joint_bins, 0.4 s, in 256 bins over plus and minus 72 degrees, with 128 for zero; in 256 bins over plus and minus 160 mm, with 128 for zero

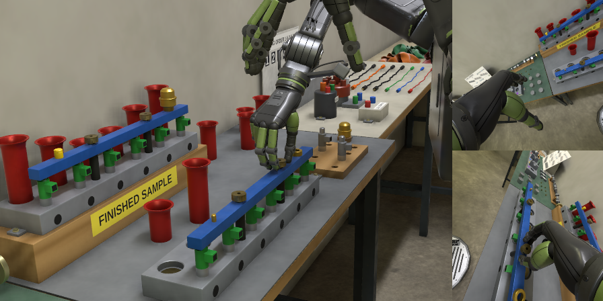R joints 120 35 -123 125 81 -31 35, 380 -28 130, -1 0 -100, 49 87 -1, 32, tips 15 23 124, 23 70 125, 7 71 126, -10 40 66, -21 39 60. L joints 123 86 -58 118 104 -114 35, 281 383 395, 0 0 -100, -100 0 0, 96, tips 15 12 123, 21 -106 124, 4 -106 125, -13 -107 122, -28 -104 102. Torso joints 415. Base. Camera 197 1100 519, 24 -92 -30, -97 -24 -4

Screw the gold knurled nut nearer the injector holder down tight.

97 135 162 110 174 101 36 85 128 128 128 128 128 128 128 128 128 128 128 128 128 128 128 128 128 128 128 128 128 128 255 128 128 128 128 128 128 128 128 128 128 128 128 128 128 128 128 128 128 128
